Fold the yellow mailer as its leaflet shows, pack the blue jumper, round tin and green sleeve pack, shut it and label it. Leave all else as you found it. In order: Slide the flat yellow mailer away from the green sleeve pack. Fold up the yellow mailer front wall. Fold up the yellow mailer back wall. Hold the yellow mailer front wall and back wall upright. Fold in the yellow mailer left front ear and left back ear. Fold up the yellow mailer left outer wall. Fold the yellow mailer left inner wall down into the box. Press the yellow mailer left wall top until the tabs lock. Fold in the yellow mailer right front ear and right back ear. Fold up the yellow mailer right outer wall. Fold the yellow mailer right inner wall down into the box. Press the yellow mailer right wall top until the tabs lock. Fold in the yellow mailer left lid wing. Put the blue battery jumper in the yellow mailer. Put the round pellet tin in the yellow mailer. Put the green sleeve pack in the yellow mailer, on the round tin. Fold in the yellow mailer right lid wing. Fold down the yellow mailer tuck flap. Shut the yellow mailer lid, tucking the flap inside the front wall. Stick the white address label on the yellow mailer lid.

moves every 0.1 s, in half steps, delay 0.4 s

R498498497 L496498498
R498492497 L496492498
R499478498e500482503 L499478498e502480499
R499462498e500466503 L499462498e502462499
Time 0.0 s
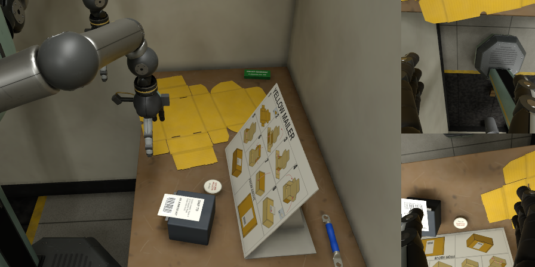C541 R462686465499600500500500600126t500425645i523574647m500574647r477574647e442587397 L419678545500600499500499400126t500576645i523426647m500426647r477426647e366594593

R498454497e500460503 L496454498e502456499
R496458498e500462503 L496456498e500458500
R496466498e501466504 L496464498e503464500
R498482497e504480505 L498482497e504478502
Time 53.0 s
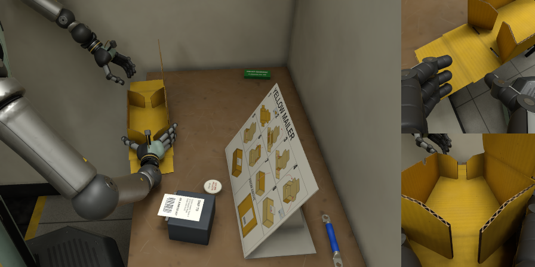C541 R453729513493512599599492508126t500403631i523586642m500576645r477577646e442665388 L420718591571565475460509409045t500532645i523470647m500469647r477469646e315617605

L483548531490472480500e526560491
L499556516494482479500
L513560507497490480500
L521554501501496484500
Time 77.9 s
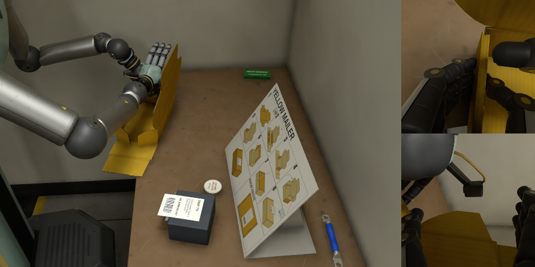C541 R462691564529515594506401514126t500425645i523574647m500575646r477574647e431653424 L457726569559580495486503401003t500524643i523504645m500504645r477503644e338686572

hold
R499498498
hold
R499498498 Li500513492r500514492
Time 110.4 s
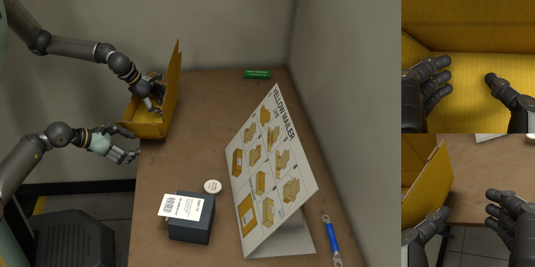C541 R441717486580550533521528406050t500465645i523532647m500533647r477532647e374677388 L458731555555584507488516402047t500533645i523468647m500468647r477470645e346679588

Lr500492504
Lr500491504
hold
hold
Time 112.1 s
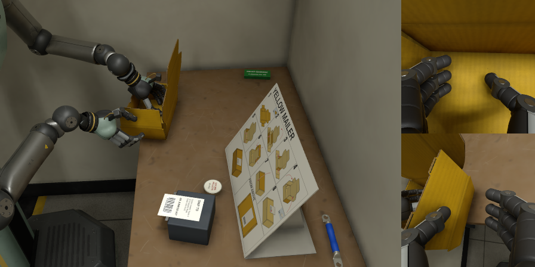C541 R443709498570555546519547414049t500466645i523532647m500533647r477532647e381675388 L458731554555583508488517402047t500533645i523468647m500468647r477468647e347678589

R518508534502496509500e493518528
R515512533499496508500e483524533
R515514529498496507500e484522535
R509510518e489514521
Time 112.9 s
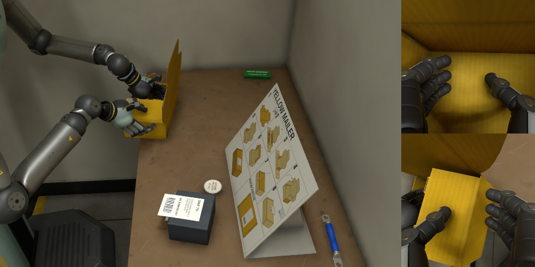C541 R450711512558562553519553417048t500467645i523532647m500533647r477532647e385678397 L458731554555583508488517402047t500533645i523468647m500468647r477468647e347678589

R508512517498500501500e491512522
R512520526494500502500t500498500e483522543
R514524525484500499500e490522553 Lr500490502
R515524519474500495500e507516552
R514524512468502494500
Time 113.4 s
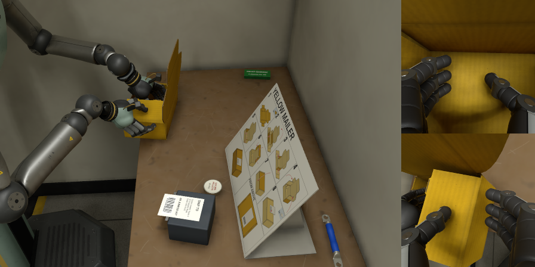C541 R450711512558562553519553417049t500466645i523532647m500533647r477532647e384679398 L458731554555583508488518402047t500533645i523468647m500468647r477468647e347678589

R512526509462502494500 Lr500490503
R511526504462500494500t500501500
R510528503462500494500
R507526500464502492500
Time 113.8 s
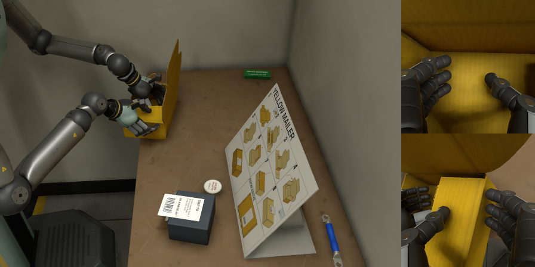C541 R452716517559567546520543412050t500465645i523532647m500533647r477532647e383683408 L458731554555583508488517402047t500533645i523468647m500468647r477468646e347678589

R507522500464502492500t500502500 Lr500490504
R504514499476502495500
hold
R500502500t500502500 Lr500489504
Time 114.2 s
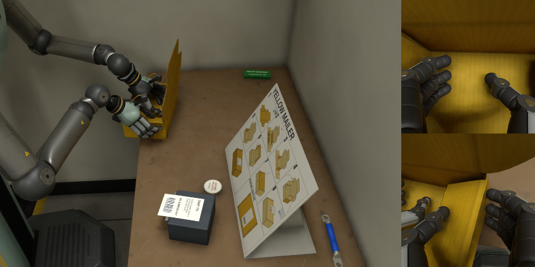C541 R454721517562573527521517404051t500464645i523533646m500533647r477532647e398680417 L458731555555583508488517402047t500533645i523468647m500468647r477468646e347678589

Rt500502500 Lr500488504
Rt500501500i500498500m500498500r500498500
R497502500500504503500i500495500m500495500r500495500
R495502496500510503500
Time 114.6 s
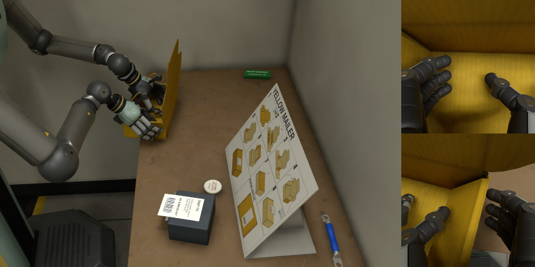C541 R455724517566574514521500402050t500465645i523533646m500533647r477532647e410674424 L458731555555583508488517402047t500533645i523468647m500468647r477469646e347678589

R493502498498512504500i500495500m500495500r500495500 Lr500488504
R493502498498512504500t500501500i500495500m500495500r500495500
R492502496499510506500i500495500m500495500r500495500
R492500496501510504500i500495500m500495500r500495500
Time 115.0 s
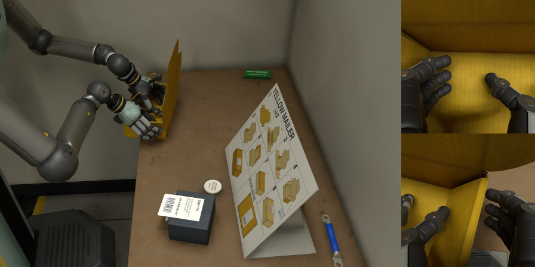C541 R454724517565575513520500402049t500465645i523531647m500531647r477530647e409674424 L458731555555583508488517402047t500533645i523468647m500468647r477469646e347678589

R490500497500512503500t500501499i500495500m500495500r500495500
R492500496498512504500i500495500m500495500r500495500 Lr500487504
R494502495499512506500t500501499i500495500m500495500r500495500
R492502496499512506500t500501500i500495500m500495500r500495500
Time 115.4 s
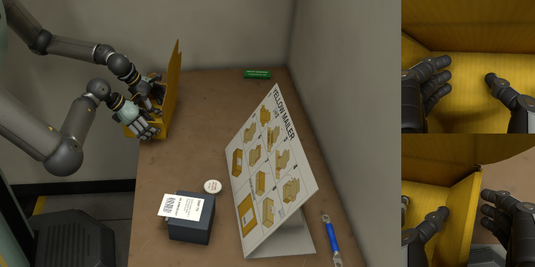C541 R453724516564577507511500401044t500464645i523525647m500525647r477524647e412672427 L458731555554583508488517402047t500533645i523468647m500468647r477469646e347678589

R492502496500512503500t500501500i500495500m500495500r500495500
R493500498500510503500t500501500i500495500m500495500r500495500
R493502498498510504500t500501500i500495500m500495500r500495500 Lr500487503
R492502496499510506500t500501500i500495500m500495500r500495500
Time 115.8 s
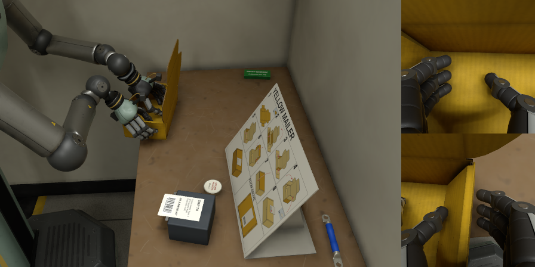C541 R451725514562579501502501400040t500462645i523519647m500519647r477518647e414671430 L458731555554583508488517402047t500533645i523468647m500468647r477469647e347678589

R496500498500508503500t500501500i500495500m500495500r500495500 L500524507
Rt500501500i500495500m500495500r500495500
R500500500t500501500i500495500m500495500r500495500 Lr500486503
Ri500495500m500495500r500496500
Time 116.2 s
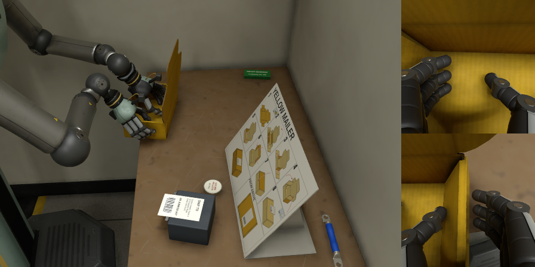C541 R449725514560580496493500400035t500461645i523514647m500513647r477513647e416669433 L458731555554583508488517402047t500533645i523468647m500468647r477469647e347679588

Rt500508499i500497499m500497499r500497499
Rt500523495i500492495m500492495r500492495
Rt500535489i500487492m500487492r500486492
Rt500534488i500485492m500485492r500485492
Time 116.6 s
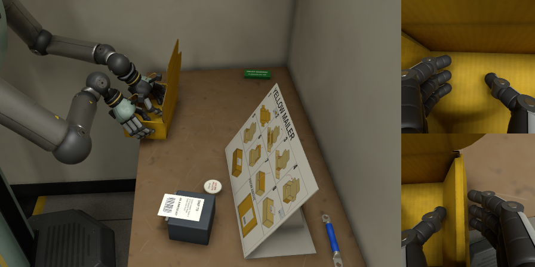C541 R449725513559581494490500401031t500459645i523508647m500508647r477507647e416669434 L458731555554584508489517402047t500533645i523468647m500468647r477469647e347679588

Rt500531488i500482491m500482491r500482491
Ri500481492r500482492
Rm500482492 Lr500486503
Rt500527489i500483492m500483492r500483492
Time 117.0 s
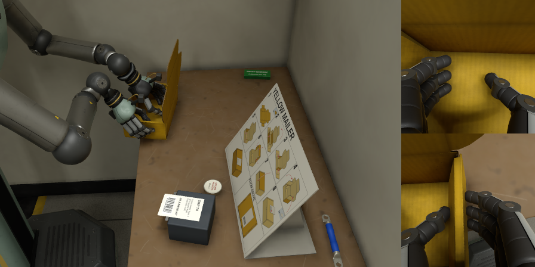C541 R449725513559581494489500401017t500468644i523504645m500503645r477503645e416669434 L458731555554584508489517402047t500533645i523468647m500468647r477469647e347679588

Rt500523491i500485493m500486494r500486494 L496524505r500492502
Rt500518494i500489495m500489495r500489495 Lr500497501
Rt500517495m500491496r500491496 Lr500503501
Ri500490495r500491495 L494524502r500508501
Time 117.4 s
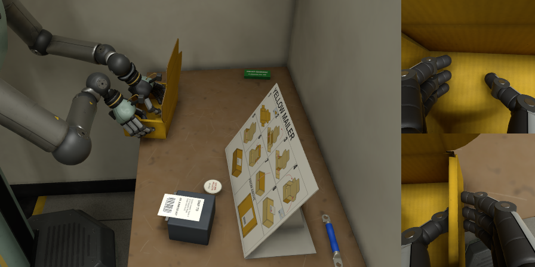C541 R449725513558581494489500401004t500476642i523498644m500497643r477497643e416669434 L458731555554583508488517402047t500533645i523468647m500468647r477463647e347679588

Lr500511501
Rt500520493i500489495m500490495 Lr500514500
Lt500502501r500517500
Lr500520499
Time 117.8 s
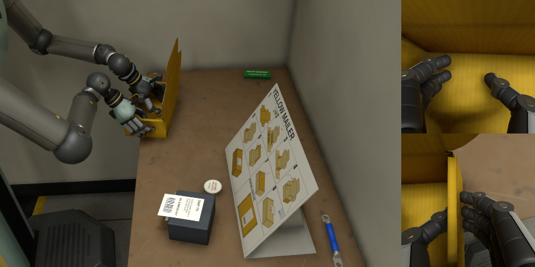C541 R449725513558581494490500401004t500475643i523497644m500496644r477496644e417669434 L458731555555583508488517402046t500532644i523468647m500468647r477453648e347678589

R500498500 Lr500522498
Lr500524497
Lr500526497
R499496498498500501500 Lr500528496
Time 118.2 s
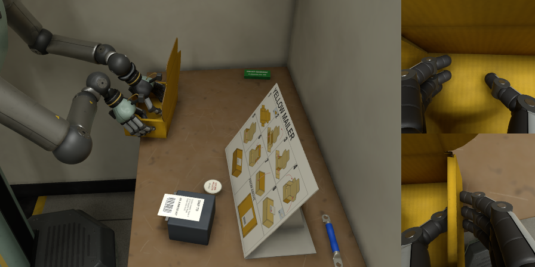C541 R449725513558581494490500401004t500474644i523497645m500496645r477496644e417669434 L458731556555583508488517402047t500533645i523468647m500468647r477454648e347678589

R498496497496498501500 Lr500529496
R498496497496498501500t500522492i500488493m500490494r500490494 Lt500499501r500530495
Rt500525490i500486492m500488493r500489494 Lr500530495
Rt500528488i500485491m500486492r500487493 Lt500498500r500525495
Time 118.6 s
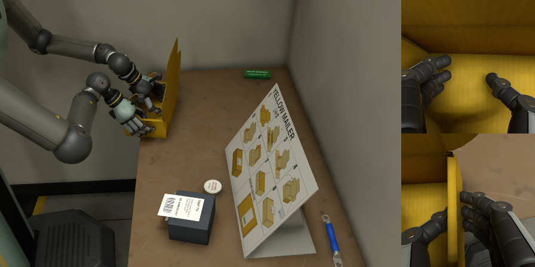C541 R449725513558581493489499401004t500474644i523496645m500496645r477496644e417669434 L458731556555583507488517402049t500535645i523468647m500468647r477457647e347678589

Rt500530487i500484490m500485491r500486492 Lr500519497
Rr500486491 Lr500512499
R498496501500500500500 Lt500499500r500506501
Lr500501503
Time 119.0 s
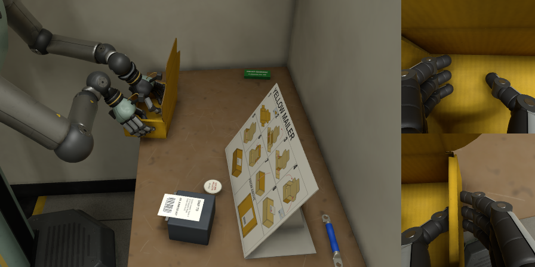C541 R449725513558581492490497401004t500475644i523497645m500496645r477495645e417668435 L458731556555583508488517402048t500534645i523468647m500468647r477474644e347678589

Lr500497504
L493520498r500494505
L493516498r500491506
L494512499r500488506
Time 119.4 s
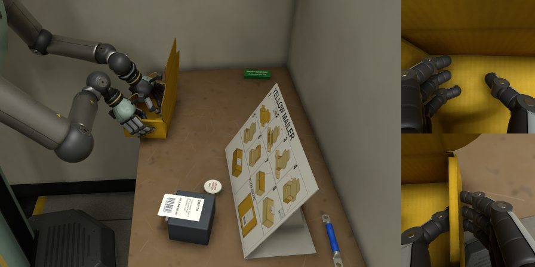C541 R449725512558581491490497401003t500475644i523497645m500496645r477495645e417668435 L459731556555583507488516402047t500533645i523468647m500468647r477484642e347678589

L494510499t500501500r500485506
Lr500483506
Rt500524490i500486491m500488493r500488493 Lr500481506
Rt500520493i500488493m500490495r500491495 Lr500482504
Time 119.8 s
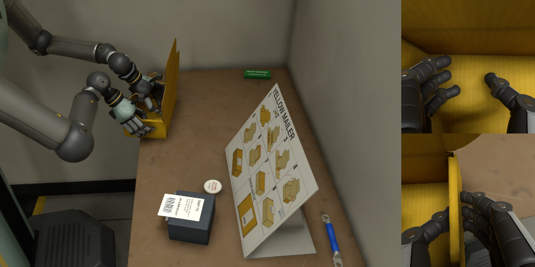C541 R449725513558581491490497401003t500475644i523497645m500496645r477495645e418668435 L458731555554584507488516402047t500533645i523468647m500468647r477482643e347679588

Rt500523491i500487492m500488494r500489494 Lr500483503
Rt500527489i500485491m500487492r500488492 Lr500485502
Rt500530486i500483490m500485491r500486491 B501497502
Lr500491501 B504489507
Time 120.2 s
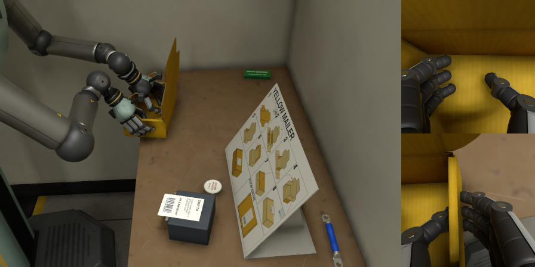C541 R449725513558581491490497401004t500475644i523497645m500496645r477495645e418668435 L458730555555584507488516402047t500533645i523468647m500468647r477474647e347679588

Lr500492501 B507477515
B511465523
Lr500494501 B515455530
Lr500496501 B518448534
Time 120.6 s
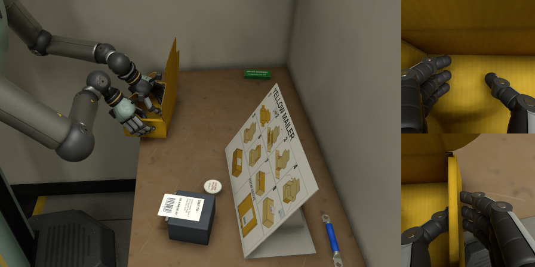C541 R449725513558581492490497401003t500475644i523496645m500496645r477495645e418668435 L458730555555583507488516402047t500533645i523468647m500468647r477466648e347679588

Lr500497501 B520443538
Lr500497501 B521441539
Lr500498501 B521441539
Lr500498501 B519445537
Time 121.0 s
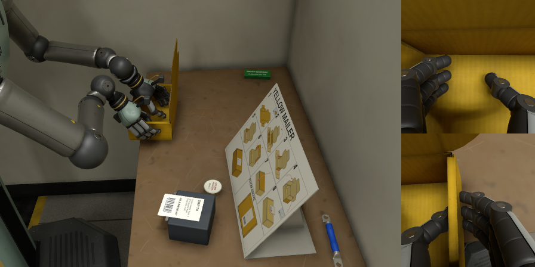C541 R455724507559581496498497400003t500475644i523496645m500495645r477495644e428668428 L461731550554584512496516401047t500533645i523468647m500468647r477464647e347679576

Lr500499501 B517451534
B514458529
Lr500500502 B511467522
L495510504 B507478514
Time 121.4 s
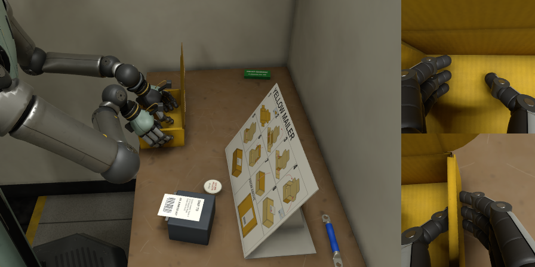C541 R467725498559581504510497401003t500475644i523496645m500495645r477495644e449668417 L467731541552584518508516402047t500533645i523468647m500468647r477465647e351679554

Lr500501502 B504490507
Lr500501501
hold
Rt500526489i500486491m500488492r500489493 Lr500500501
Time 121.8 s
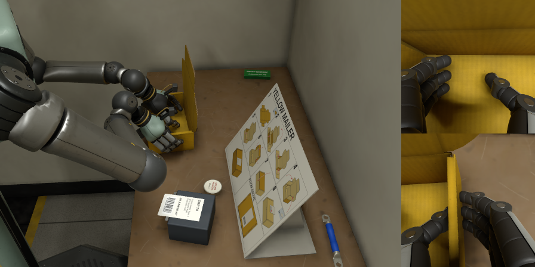C541 R475725493558581508518497402003t500475644i523496645m500496645r477495644e465668410 L472731536550584522516517403047t500533645i523468647m500468647r477466647e355679538

Rt500523491i500487492m500489494r500490495 Lr500499501
Rt500527488i500485490m500487492r500488493
hold
Rt500524491i500486492m500488493r500489494
